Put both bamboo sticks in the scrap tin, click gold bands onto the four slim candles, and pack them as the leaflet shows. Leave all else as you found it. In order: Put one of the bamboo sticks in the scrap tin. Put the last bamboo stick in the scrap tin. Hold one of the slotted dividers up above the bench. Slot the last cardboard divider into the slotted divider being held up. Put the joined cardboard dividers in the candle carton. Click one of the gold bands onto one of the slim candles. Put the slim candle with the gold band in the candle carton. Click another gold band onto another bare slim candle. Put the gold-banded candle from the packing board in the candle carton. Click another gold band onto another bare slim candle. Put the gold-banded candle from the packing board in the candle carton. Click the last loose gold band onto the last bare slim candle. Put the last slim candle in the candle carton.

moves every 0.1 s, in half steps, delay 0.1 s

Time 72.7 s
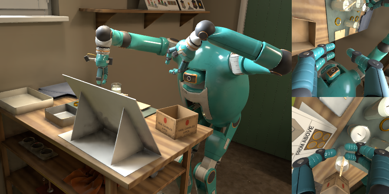C518 R457589558495600499512502599015t500483630i512516630m488516631e470545631 L528561540458570558446429546026t500523645i512479647m488479647e623544497

R592490494502524488500
R561502496501518492500
R531516496501510494500
R510518497501504496500
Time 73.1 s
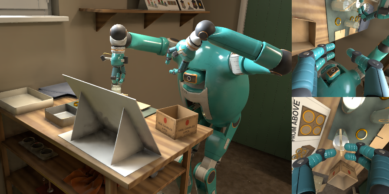C518 R471589557500600500526500597015t500483630i512516630m488516631e470545630 L528561540458570558446429546026t500523645i512479647m488479647e623544497

hold
hold
R498514502
R498530502
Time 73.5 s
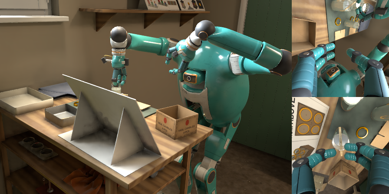C518 R471591557500600500526500597015t500483630i512516630m488516631e470546630 L528561540458570558446429546026t500523645i512479647m488479647e623544497

R498538502
R500536502
R500532502
R500526500
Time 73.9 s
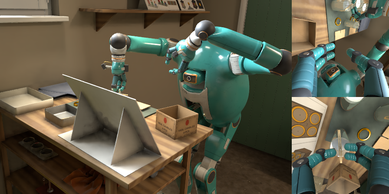C518 R471599557501600500526500597015t500483630i512516630m488516631e469550631 L528561540458570558446430546026t500523645i512479647m488479647e623544497

R500516500
hold
hold
Rt500506500i500496501m500495500
hold
